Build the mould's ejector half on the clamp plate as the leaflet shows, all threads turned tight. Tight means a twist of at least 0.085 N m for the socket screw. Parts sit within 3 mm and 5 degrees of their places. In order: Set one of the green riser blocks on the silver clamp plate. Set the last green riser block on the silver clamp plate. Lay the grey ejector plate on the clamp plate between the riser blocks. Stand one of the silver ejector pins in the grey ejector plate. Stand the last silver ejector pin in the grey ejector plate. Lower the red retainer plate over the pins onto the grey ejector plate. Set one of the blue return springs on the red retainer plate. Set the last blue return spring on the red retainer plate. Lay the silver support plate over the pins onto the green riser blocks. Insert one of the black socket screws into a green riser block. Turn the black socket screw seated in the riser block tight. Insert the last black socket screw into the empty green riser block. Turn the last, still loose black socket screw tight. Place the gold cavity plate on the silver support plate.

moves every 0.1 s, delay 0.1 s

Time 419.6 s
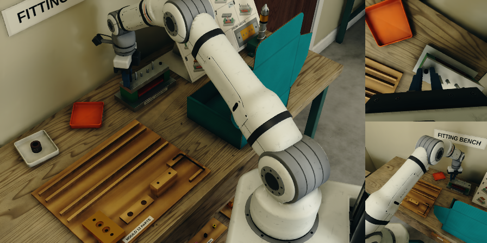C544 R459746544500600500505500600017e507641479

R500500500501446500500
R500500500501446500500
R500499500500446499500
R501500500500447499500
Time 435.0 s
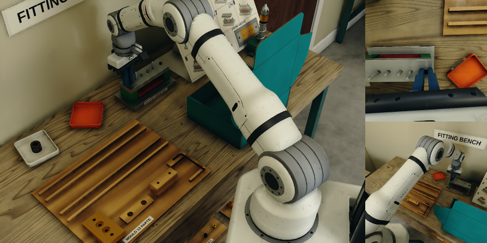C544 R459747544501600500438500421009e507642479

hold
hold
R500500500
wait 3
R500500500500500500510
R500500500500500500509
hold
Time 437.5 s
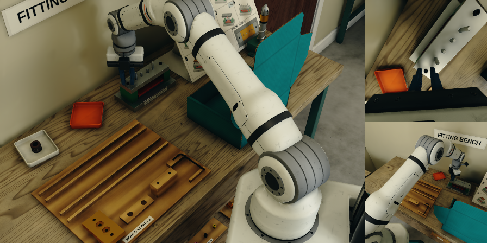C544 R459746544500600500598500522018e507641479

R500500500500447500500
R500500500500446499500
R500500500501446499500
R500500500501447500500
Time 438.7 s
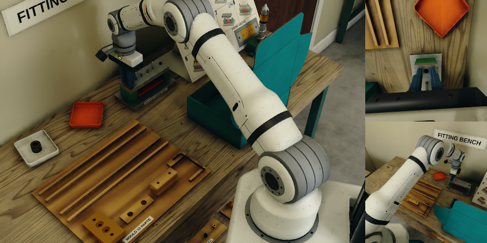C544 R459746544500600500412500548018e507641479

R501500500501447500500
R501500499501450500500
R500500500500469500500
R500500500500489500500
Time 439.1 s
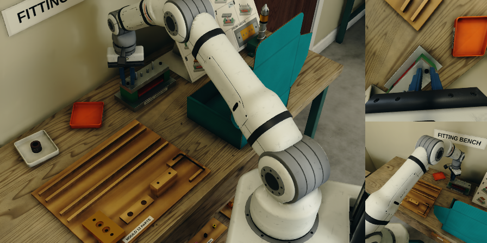C544 R459746544500600500403500475018e507641479

R500500500
hold
hold
hold
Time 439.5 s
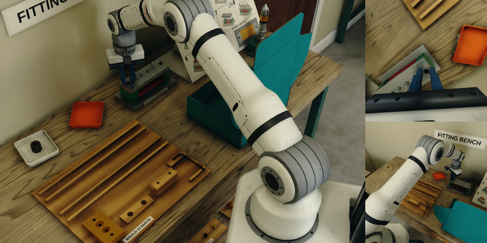C544 R459746544500600500404500472018e507641479

R500501500
hold
R500501500
hold
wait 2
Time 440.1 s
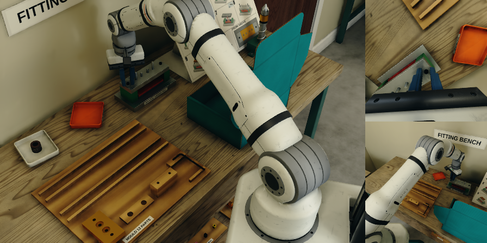C544 R459747544500600500404500472018e507641479

R500500500500500500482
hold
hold
hold
hold
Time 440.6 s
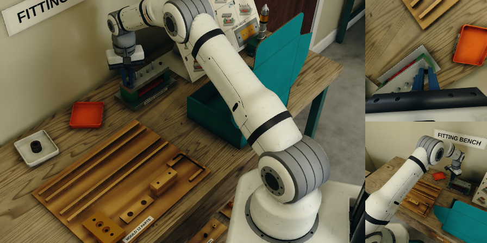C544 R459747544500600500404500472009e507641479

hold
R501500500500512500500
R501500500500534500500
R501500500500548500500
R501500500500553500500
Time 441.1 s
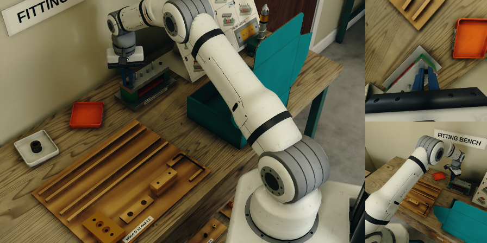C544 R459747544500600500400500505009e507641479

R501500500499554500500
R501500500499553500500
R501500500500553500500
R501499500500554500500
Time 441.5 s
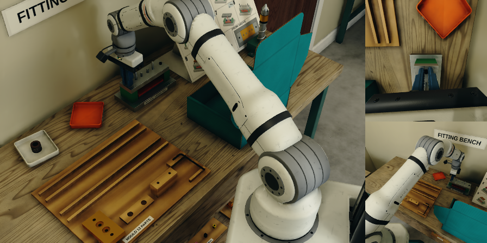C544 R459747544500600500434500575009e507641479

R501499500500554500500
R501499500500554500500
R501499500499553500500
R501499500499553501500
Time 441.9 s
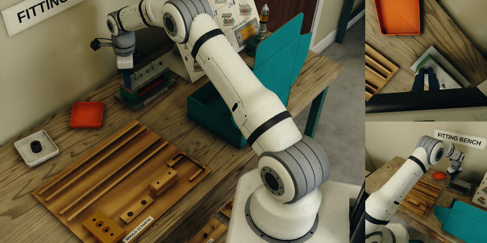C544 R459747544500600500509500600009e507642479

R501499500500554501500
R501499500500554500500
R501499499499554500500
R501499499499553500500
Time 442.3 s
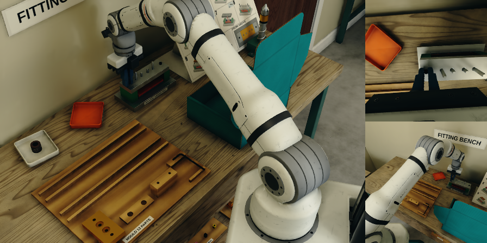C544 R459747544500600500578500562009e507641479

R501499499499553500500
R501499499500554500500
R501499499500554500500
R501499499499553501500
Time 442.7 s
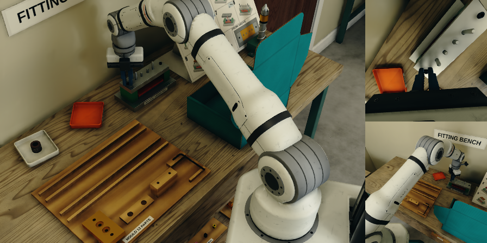C544 R459747544500600501599500486009e507641479

R501499499499553501500
R500499499500554500500
R500499499500546500500
R500499499500531500500
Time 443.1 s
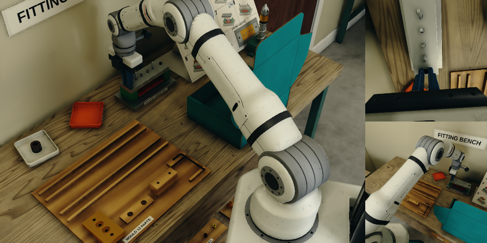C544 R459747544500600500559500420009e507641479

R500499499500521500500
R500499499500518500500
R500499500499518500500
R500499500499518500500
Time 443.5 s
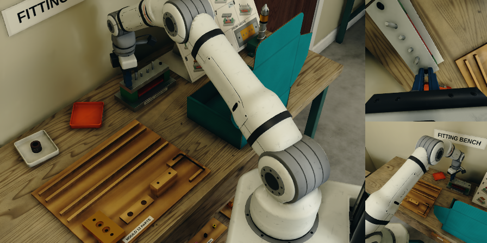C544 R459747544501600500529500404009e507642479

R500499500500525501500
R500499500500540501500
R500499500500550500500
R500499500500553500500
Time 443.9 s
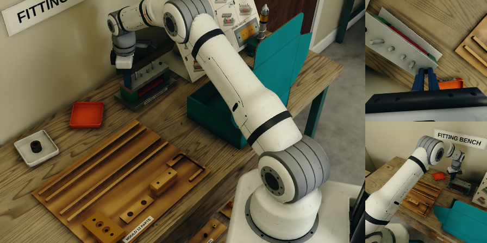C544 R459747544500600500481500402009e507642479

R500499500500541500500
R500499500500520500500
hold
hold
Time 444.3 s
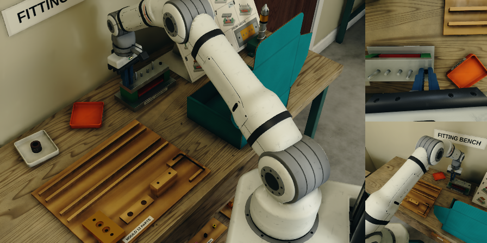C544 R459747544500600500438500422009e507642479

hold
hold
R500498500
hold
hold
R500498500500500500510
R500498500500500500508
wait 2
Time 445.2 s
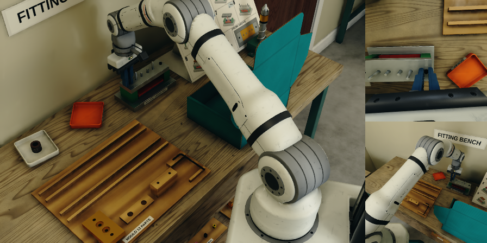C544 R459746544500600500438500422018e507641479

hold
R501499500
R501499499500488500500
R501499499500467500500
R500500500500452500500
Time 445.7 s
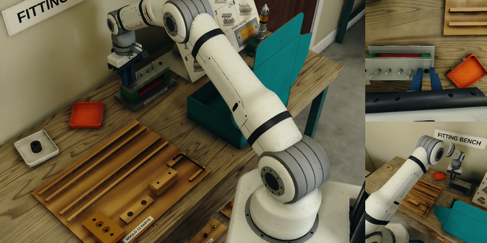C544 R459746544500600500450500414017e507641479

R500500500500447500500
R500500500500446500500
R500500500500446500500
R500500500500446500500
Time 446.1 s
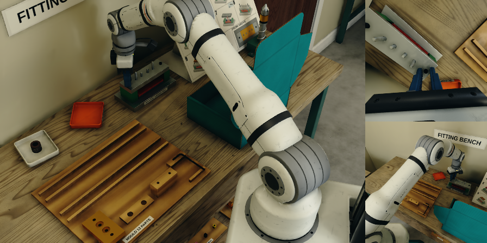C544 R459746544500600500526500404017e507641479

R500500500500447500500
R500499500501447500500
R500499500501446500500
R500500500500446500500
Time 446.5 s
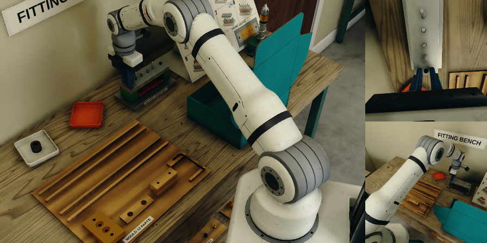C544 R459746544500600500588500452017e507641478

R501500500500446499500
R501500500500447499500
R500499499500447500500
R500500500500446500500
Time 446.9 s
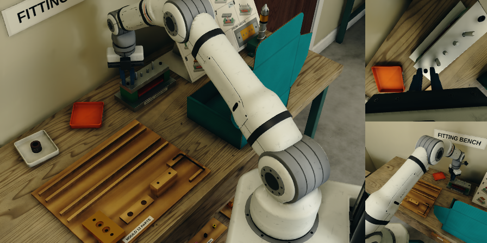C544 R459746544500600500595500531017e507641479

R500500500500446500500
R500500500500447500500
R500499500501447500500
R500500500501446500500
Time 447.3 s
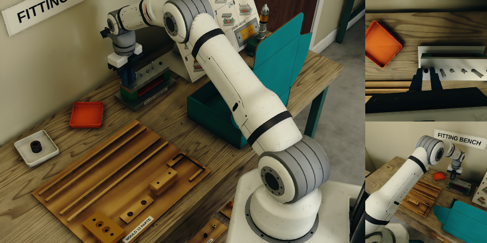C544 R459746544500600500543500590017e507641479

R500500500500446500500
R500500500500446500500
R501500500501447500500
R500499500501447500500
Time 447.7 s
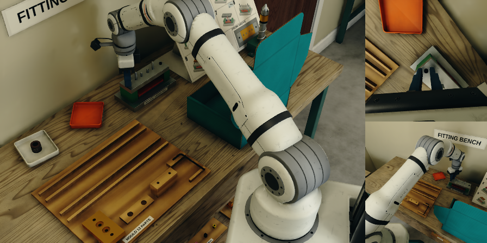C544 R459746544500600500464500593017e507641479

R500499500500446499500
R500500500500446499500
R500500500500447500500
R500500500500447500500
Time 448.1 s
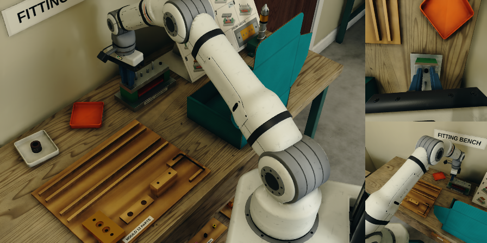C544 R459746544501600500408501539017e507641479

R501500500501446500500
R500500500501458500500
R500499500500480500500
hold
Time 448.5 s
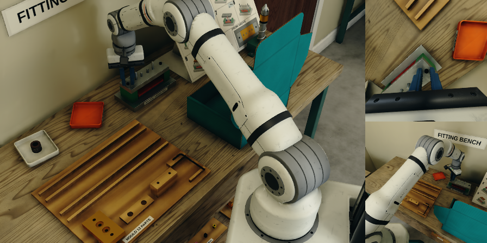C544 R459746544500600500404501473017e507641479

hold
hold
R500500499500500500483
hold
R500500500
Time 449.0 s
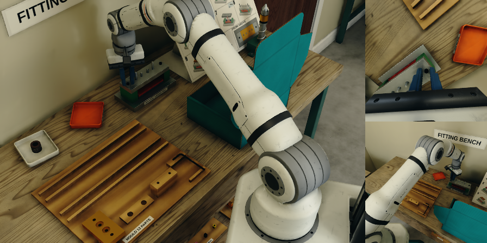C544 R459746544500600500404500472017e507641479

hold
hold
hold
R500500500500512500500
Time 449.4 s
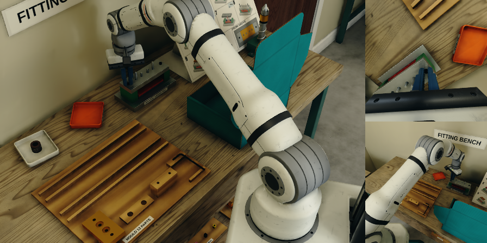C544 R459746544500600500404500472008e507641479

R500500500500534500500
R501500500500549501500
R501500500500553501500
R501500500500553500500
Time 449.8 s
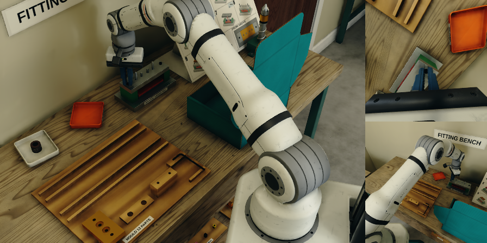C544 R459746544500600500401500515008e507641479

R501500500499553500500
R501500500499554500500
R501500500499554500500
R501500500500553500500
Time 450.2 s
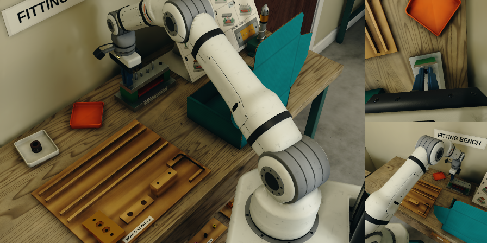C544 R459746544500600500451500587008e507641479

R501500500500553500500
R501500500499554500500
R501500499499554500500
R501500499500553500500
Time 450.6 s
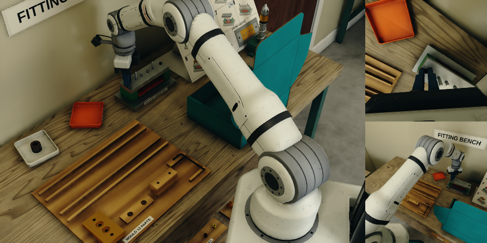C544 R459746544500600500529500596008e507641479

R501500499500553500500
R501500499499554500500
R500499500500486500500
hold
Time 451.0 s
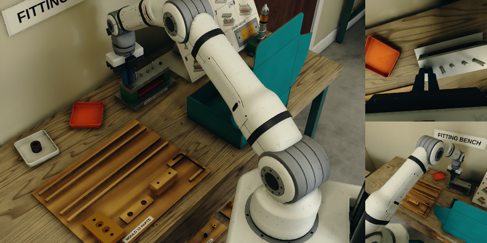C544 R459746544500600500583500555008e507641479

hold
hold
hold
R500499500500518500500
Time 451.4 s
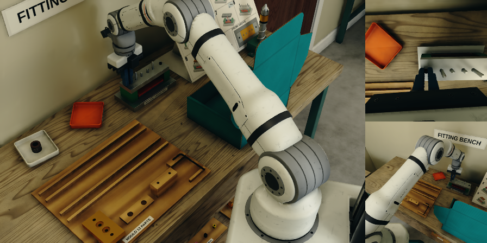C544 R459746544500600500562500578008e507641479

R500499500500535500500
R501499500500541500500
R501499500500542501500
R501499500500543501500
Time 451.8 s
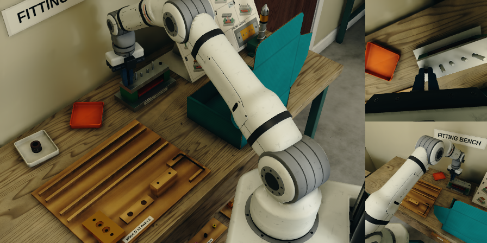C544 R459746544500600501591499541008e507641479

R501499500500543500500
R501500500500542500500
R501500500500539501500
R501500500500525501500
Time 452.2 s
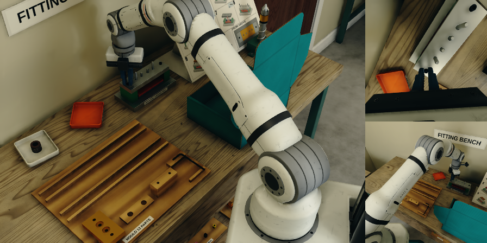C544 R459746544500600501598500479008e507641478

hold
hold
hold
R501500500500512500500
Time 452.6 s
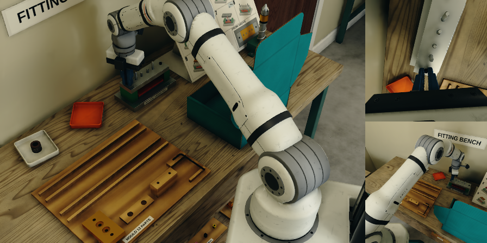C544 R459746544500600501593501465008e507641478

R501500500500522500500
R501500500499516500500
R501500499499506500500
hold
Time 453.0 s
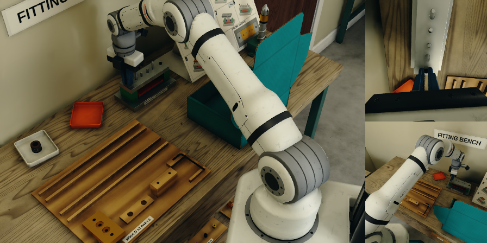C544 R459746544500600500584500446008e507641479

hold
R501500499500501500511
hold
hold
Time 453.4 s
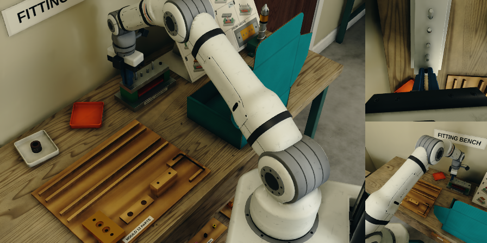C544 R459746544500600501583501445008e507641479

hold
hold
hold
hold
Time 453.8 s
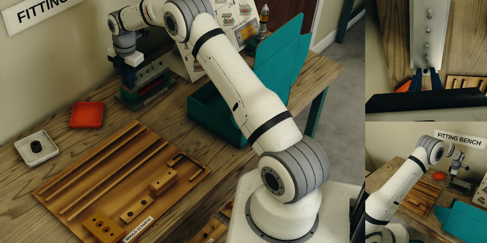C544 R459746544500600500583500445019e507641479

hold
R500494500
R500484500
R500475494500497500540
R499469482500492500540
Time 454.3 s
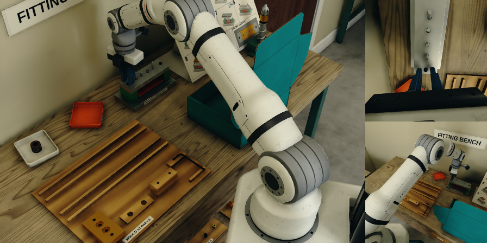C544 R459742544500600501584500445019e508637477

R498473468500487500540
R498485456500485499540
R498496449500484499540
R497500447500484500533
